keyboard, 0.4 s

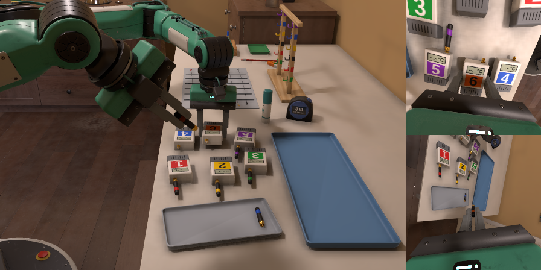R -36 271 583, 62 71 35, 62 -71 34, 8. L 27 477 935, 0 100 1, -100 0 7, 49. Camera 506, 0 46 89, 100 0 0

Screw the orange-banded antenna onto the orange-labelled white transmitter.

R> x8 L> d6 r66 s53 k7 e9 j2 x10
